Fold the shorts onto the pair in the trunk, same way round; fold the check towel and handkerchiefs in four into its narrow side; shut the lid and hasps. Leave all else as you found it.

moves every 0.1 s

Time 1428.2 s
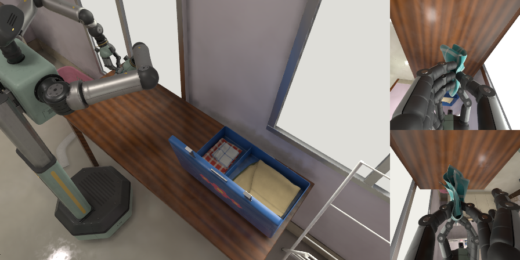C553 R399787569448579532447500415000t500493646i523577645m500511648r477577645e449709472 L384785577529594481554500584000t500511645i523494646m500493646r477494645e295697610

hold
hold
hold
hold
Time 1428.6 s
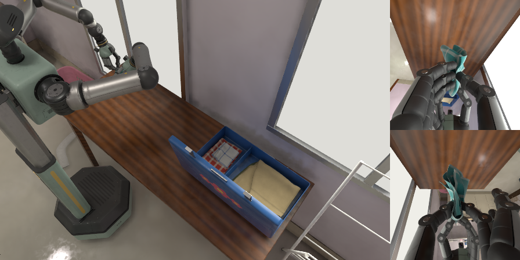C553 R400787569448579533447500415000t500493646i523577645m500511648r477577645e449709473 L385786577529594481553500585000t500511645i523494646m500493646r477494645e294697610

hold
hold
hold
hold
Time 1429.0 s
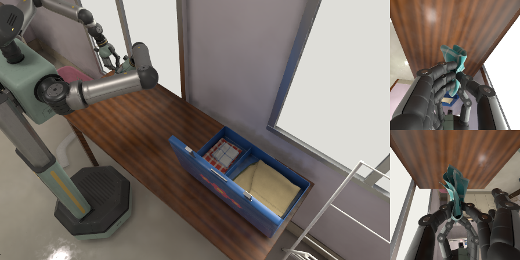C553 R399787570448579532447500415000t500493646i523577645m500511648r477577645e449709473 L384786577529594481553500585000t500511645i523494646m500493646r477494645e294697610

hold
hold
hold
hold
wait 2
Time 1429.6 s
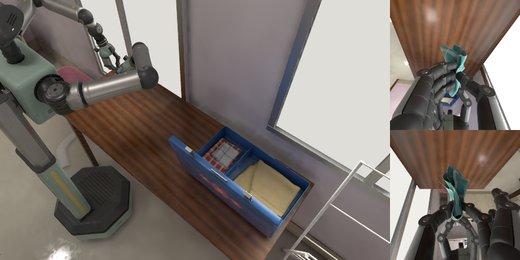C553 R399787569448579532447500415000t500493646i523577645m500511648r477577645e449709473 L384786577529594481553500585000t500511645i523494646m500493646r477494645e294697610

hold
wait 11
R498500499 L497500499
R496502498 L496502498
R493504498 L493504498
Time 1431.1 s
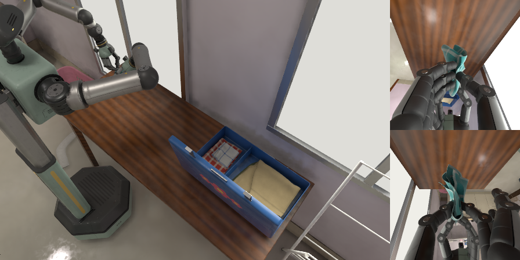C553 R399788569448579532447500415000t500493646i523577645m500511648r477577645e449709473 L384786577529594481553500585000t500511645i523494646m500493646r477494645e293698610

R491505498 L491505498
R489506497 L490507497
R488508496 L489509496
R487510495 L487510496
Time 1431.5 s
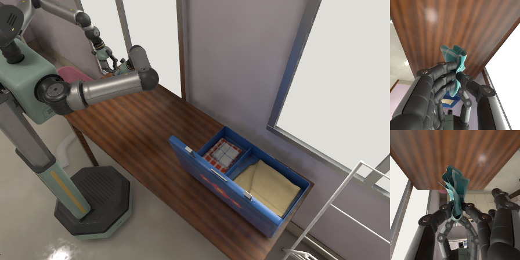C553 R394792568448579532447500415000t500493646i523577645m500511648r477577645e449711473 L379790576529594481553500585000t500511645i523494646m500493646r477494645e291700611

R486511495 L485511496
R486512495 L485512495
R486512495 L486512496
R486512495 L487513495
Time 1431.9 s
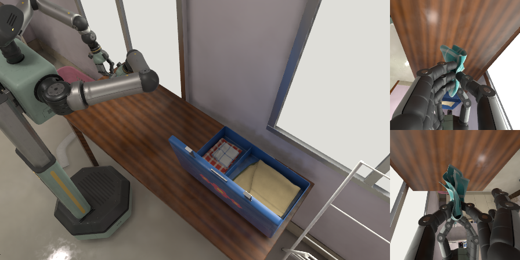C553 R389797567448579532447500415000t500493646i523577645m500511648r477577645e448715474 L374795574529594481553500585000t500511645i523494646m500493646r477494645e287703613

R487513495 L487514494
R488513495 L488513495
R488513494 L488513495
R489513494 L488513494
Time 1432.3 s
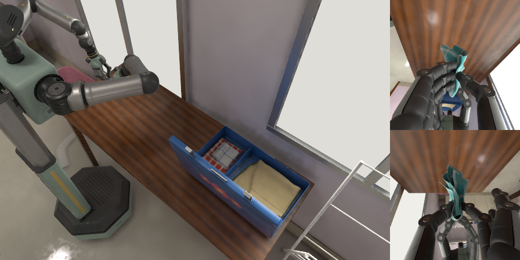C553 R383804564448579532447500415000t500493646i523577645m500511648r477577645e448719476 L368802572529594481554500584000t500511645i523494646m500493646r477494645e284707613

R489513494 L489513494
R490513493 L490514494e498505501
R490513493 L491514494e498507501
R491514493e499507503 L491513493e499509501
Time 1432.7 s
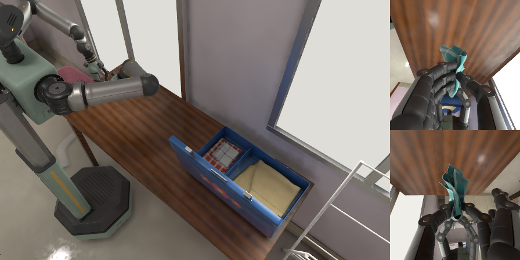C553 R379810562448579532447500415000t500493646i523577645m500511648r477577645e448723476 L364808569529594481553500585000t500511645i523494646m500493646r477494645e282710614

R492514492 L491514492e501509500
R492513493 L492514493
R492514492 L493514493
R494514492 L494514492
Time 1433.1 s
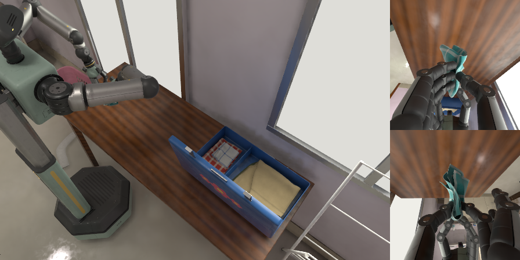C553 R376817559448579532447500415000t500493646i523577645m500511648r477577645e447726477 L361815567529594481554500584000t500511645i523494646m500493646r477494645e282714614

R494515491 L494515491
R494515490 L494516490
R493516489 L494516490
R494516490 L493516490
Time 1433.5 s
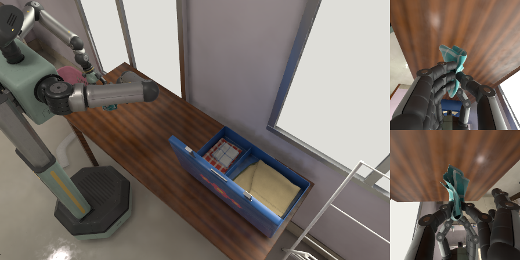C553 R373824555448579532447500415000t500493646i523577645m500511648r477577645e447731476 L358822563529594481554500584000t500511645i523494646m500493646r477494645e282719614

R494517491 L494517491
R495516492 L495516492
R496514494 L496515495
R499512498 L499513498
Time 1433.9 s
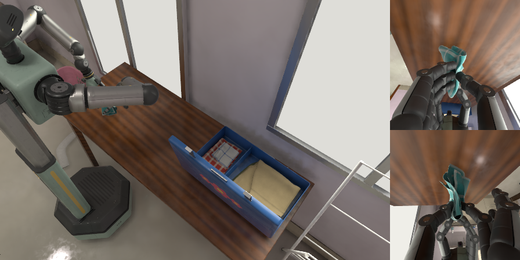C553 R372830552448579532447500415000t500493646i523577645m500511648r477577645e446736475 L357829560529594481554500584000t500511645i523494646m500493646r477494645e283725614

R501512502e497504506 L501511502
R505510507 L504510508
R508509512 L508509513
R509509515 L509509515
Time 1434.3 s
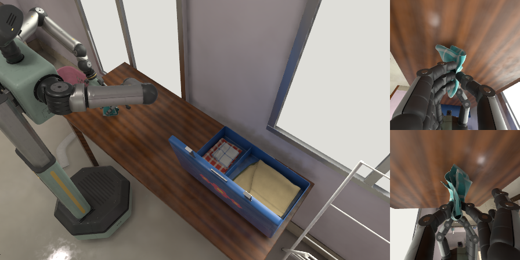C553 R374836557448579532447500415000t500493646i523577645m500511648r477577645e445738478 L359834564529594481554500584000t500511645i523494646m500493646r477494645e284728613

R509508515 L509508514e508499499
R508508514 L509508514e508500499
R508509513499500501500 L509508513499500501500
R508509512498500501500 L507509512
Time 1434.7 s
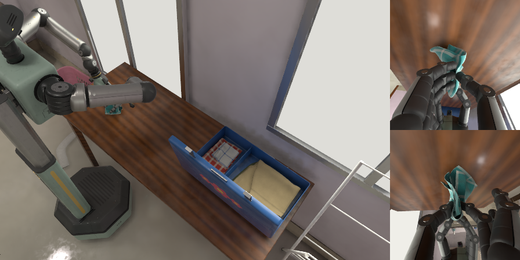C553 R378840563447579531447498415000t500493646i523577645m500511648r477577645e442740482 L363838571528594480554502584000t500511645i523494646m500493646r477494645e287728613

R508509512498500501500 L507509512499500501500
R507509512 L507509512498500501500
R508509512499501501500 L508509512
R508509512 L508509512499500501500
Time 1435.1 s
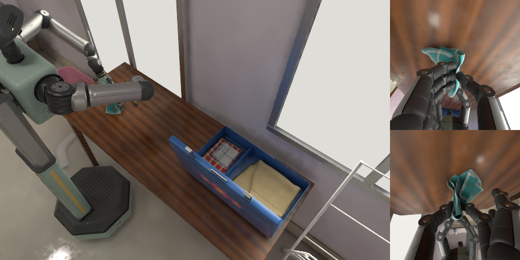C553 R382844569446578530447495416000t500493646i523577645m500511648r477577645e440742487 L367843576527594478554505584000t500511645i523494646m500493646r477494645e289730612

R508509512498500500500 L508509513499500501500
R508509513498500501500 L508509513498499501500
R508509513499500501500 L507509512
R507509512499500500500 L507509512499500500500
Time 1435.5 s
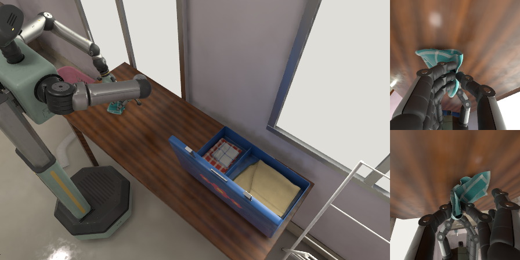C553 R385848574444578528447493415000t500493646i523577645m500511648r477577645e436745493 L370847581526594476553507585000t500511645i523494646m500493646r477494645e293733611

R507509512498500500500 L508508513499500501500
R508509512498500501500 L509507513499500501500
R509507512 L508507512499500501500
R509506513 L508507513
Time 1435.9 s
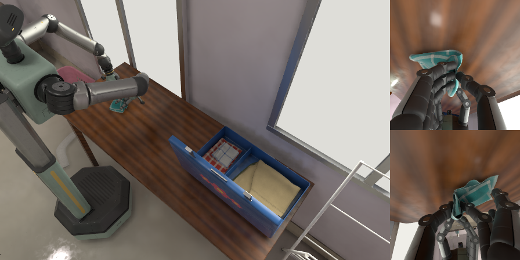C553 R390853581443578526447490416000t500493646i523577645m500511648r477577645e430747499 L374851588524593474553510584000t500511645i523494646m500494646r477494645e297735609

R508505514500500500500 L508505513500500500500
R507504512 L507503512
R507503511 L507502511
R506502508 L506502509500500500500
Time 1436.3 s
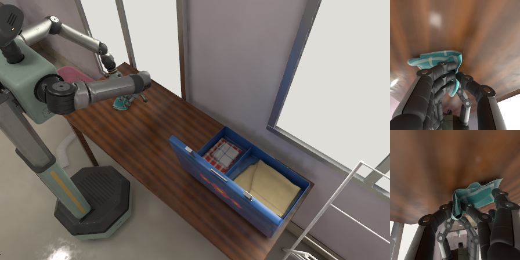C553 R393855586443578526448490415000t500493646i523577645m500511648r477577645e425749505 L378853594524593473553510584000t500511645i523494646m500494646r477494645e301737608

R504501507 L504502507
R503500505 L503501505
R502499503 L502500503
hold
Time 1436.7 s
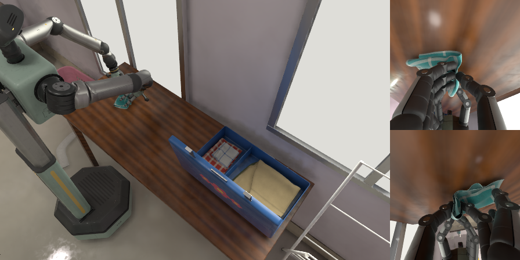C553 R394855589443578526448490416000t500493646i523577645m500511648r477577645e422750508 L379853596524593473553511584000t500511645i523494646m500494646r477494645e303738607

hold
R499499499
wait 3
L500499499
R500499498
hold
L500499498
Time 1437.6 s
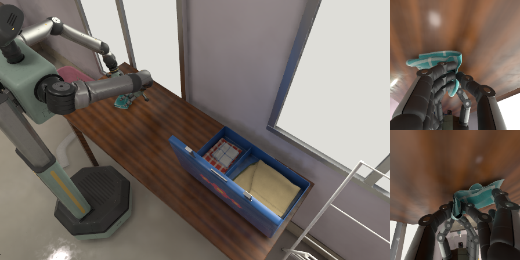C553 R395855589443578526447490416000t500493646i523577645m500511648r477577645e422750508 L380853596524593473553510584000t500511645i523494646m500494646r477494645e303738607

hold
L500499499
hold
Rt500508496i500503499m500487495r500503499 Lt500503500i500434502m500494501r500434502
R500498499t500496498i500512493m500499497r500509496 L500499500t500507500i500409488m500489501r500409489
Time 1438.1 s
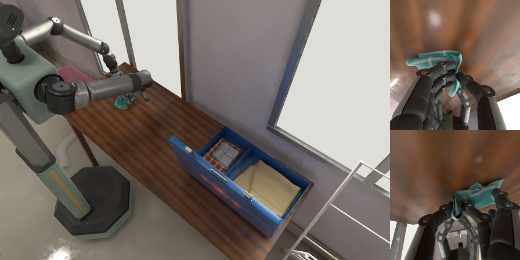C553 R395855589443578526447490416000t500493646i523578645m500511648r477577645e422750508 L380853596524593473553511584000t500511645i523484650m500493646r477484649e303738607

R501498500t500482499i500514492m500512499r500517491 L500498501t500512500m500484501
Rt500478499i500519487m500517499r500520488 L500498501t500512500m500487500
R500499500t500480499i500513491m500517500r500516489 L501499501t500512500i500484490m500489500r500485489
R500499501t500488499i500511492m500510500r500510492 L501499500t500510500i500490492m500492500
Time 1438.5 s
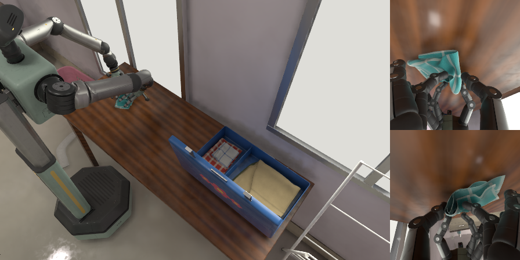C553 R395855589443578526447490416026t500478645i523594636m500522646r477596635e421750508 L380853597524593473553511584024t500521645i523406636m500479647r477405636e304738607

R501499500i500506495m500504500 L501499500r500496497
R501498500t500498500r500504496
R501498500r500504496 L500499500
R501498500i500502498 L500498501r500496497
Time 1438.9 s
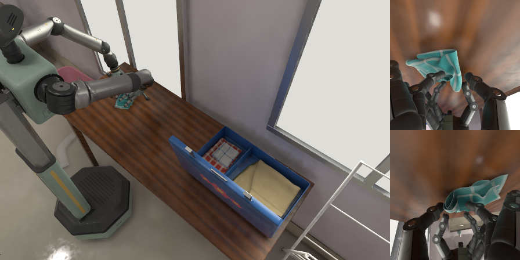C553 R396855590443578526447490416040t500470645i523599632m500528646r477599632e420750509 L381853597524593473553510584039t500529645i523398630m500473647r477402633e304738607

R501499500i500502498 L500498501r500496496
L501499501r500496496
R500499500
R501498500i500502498 L501499500
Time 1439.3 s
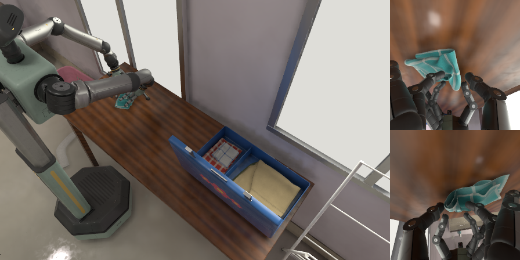C553 R396855590443578526447490416040t500470645i523598633m500528646r477599632e420751510 L381853598524593473553510584039t500529645i523398629m500472647r477399630e305738606

Ri500505495
R500499499
hold
hold
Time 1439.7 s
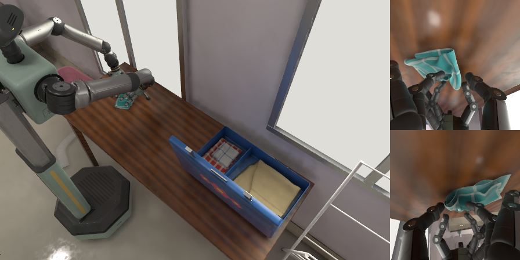C553 R397855591443578526447490416040t500470645i523598633m500528646r477599632e419751510 L381853598524593473553511584039t500529645i523398629m500472647r477398629e305738606

hold
R502492496 L498493500
R506485494 L497487501e500490503
R511478491 L497480502
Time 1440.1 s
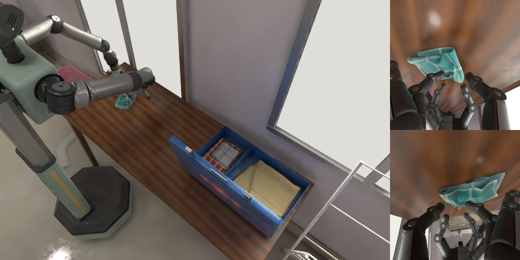C553 R399851589443578526447490416040t500470645i523598633m500528646r477599632e423748508 L381849599524593473553510584039t500529645i523398629m500472647r477398629e304735607

R512475488499501500500 L496477502
R514474487498502497500 L493476503501501501500
R513476485497502493500 L490476504502502501500
R511477481496503489500e518469489 L486479504504503502500
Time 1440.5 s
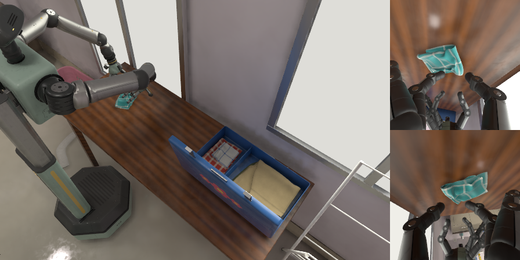C553 R405840584450583525444491418040t500470645i523598633m500528646r477599632e432739501 L377839601523594475554509583039t500529645i523398629m500472647r477398629e300728610

R506480477494504487500e515471490 L482483500507505504500
R503483474494504486500e512475490 L478486497508506505500
R499486471494504487500 L475488494508506505500
R497489473495503488500 L475491494508506504500
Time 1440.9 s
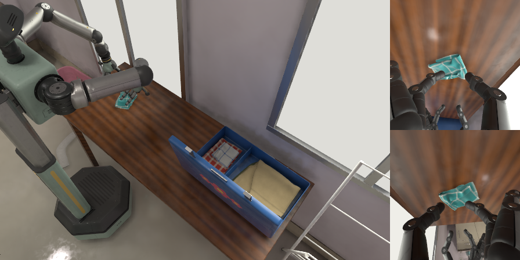C553 R406834572470593520437496422040t500470645i523598633m500528646r477599632e439727495 L367834600515598485561503579039t500529645i523398629m500472647r477398629e296720612

R495494477496502490500 L477495494506505503500
R495497482497502493500 L482497495504503503500
R496498487498502495500 L487499497503502502500
R498499493 L493499498
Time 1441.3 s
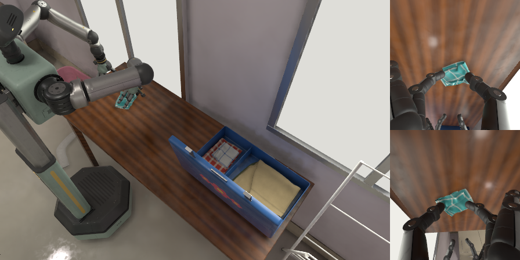C553 R404833565480596517435500424040t500470645i523598633m500528646r477599632e441723493 L360833599511599491565500576039t500529645i523398629m500472647r477398629e293717613

R499499497499500499500
hold
hold
R499500499
hold
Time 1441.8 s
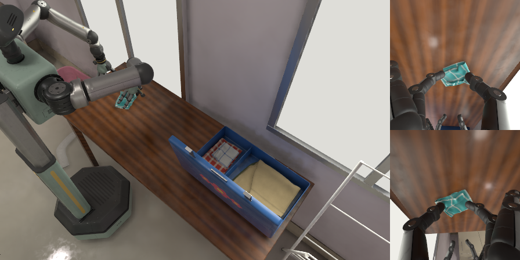C553 R404833565480597517435500424040t500470645i523598633m500528646r477599632e440723494 L360833599511599490565500576039t500529645i523398629m500472647r477398629e292717613

R499500499
R499500499
R499500499
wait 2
Lt500503501i500501501m500497500r500501501
Lt500514504i500508506m500486503r500508507
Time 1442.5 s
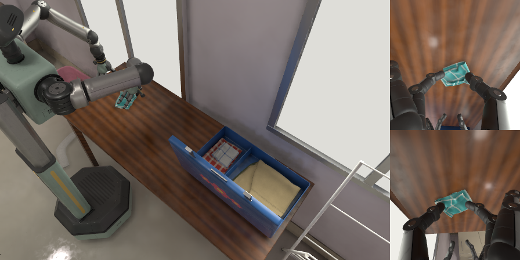C553 R404833565480597517435500424040t500470645i523598633m500528646r477599632e440723494 L360833599511599490565500576040t500530645i523398629m500472647r477398629e292717613

Lt500526504i500518512m500473503r500518513
Lt500537501i500524515m500461500r500525515
Lt500534498i500521512r500522512
Lt500524496m500480496
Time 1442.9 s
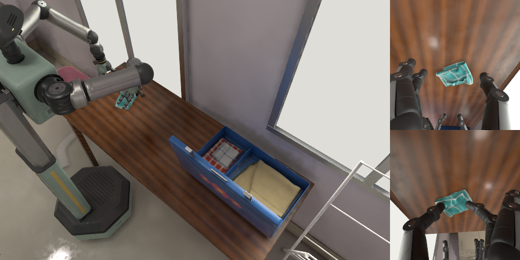C553 R404833565480597517435500424040t500470645i523598633m500528646r477599632e440723494 L360833599511599490565500576115t500566648i523422645m500433649r477422645e292717613

Lt500515496m500490497
Lt500508497i500503501
Lt500504498
L500499498t500498499i500504500m500504500r500504500
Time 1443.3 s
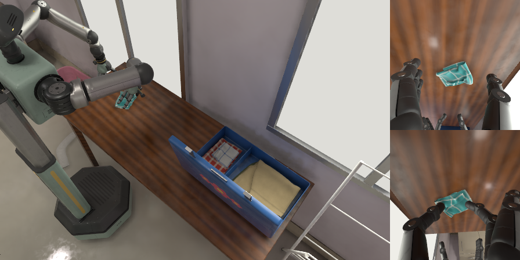C553 R404833565480597517435500424040t500470645i523598633m500528646r477599632e440723494 L360833599511599490565500576126t500575646i523426647m500427647r477426646e292717613

R501499498 L500499497t500494499i500507500m500508500r500507500
R502499497 L501500496501499501500t500491500i500509500m500511500r500510500
R503498496 L502500494501498501500t500490500i500510500m500511500r500510500
R504498496 L502499493t500491500i500511500m500510500r500511500
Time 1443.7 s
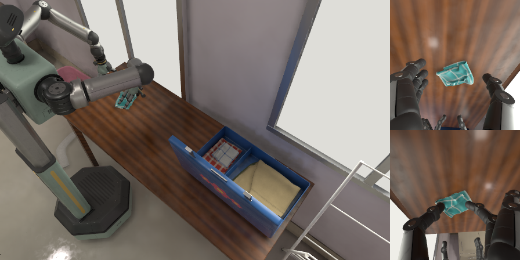C553 R406833564480597517435500424040t500470645i523598633m500528646r477599632e441723493 L361833597510599491564500577107t500565645i523438647m500440647r477438647e294717612

R505498495 L502499492500498501500t500492500i500511500m500510500r500511500
R505497494 L503500491501497501500t500494500i500511500m500511500r500511500
R506496494 L504501490501496501500t500494500i500511500m500511500r500511500
R507496494500500501500 L504501488501496501500t500493500i500511500m500511500r500511500
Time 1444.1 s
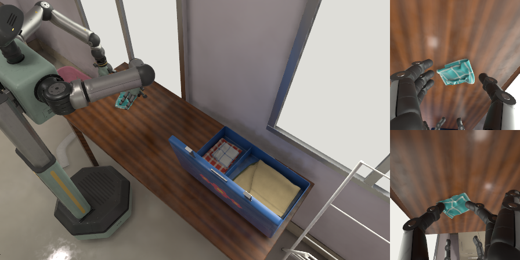C553 R408832562480597517435500424040t500470645i523598633m500528646r477599632e442722490 L362833594509599493560501580090t500558646i523449647m500451647r477449647e296718612

R507496493 L503501488501496501500t500492500i500511500m500511500r500511500
R507496493 L503501489500496502500t500491499i500511500m500512500r500512500
R507496494 L504501490500497502500t500491499i500511500m500512500r500512500e513502496
R507496494 L504502490501497501500t500490500i500512500m500512500r500512500e513501496
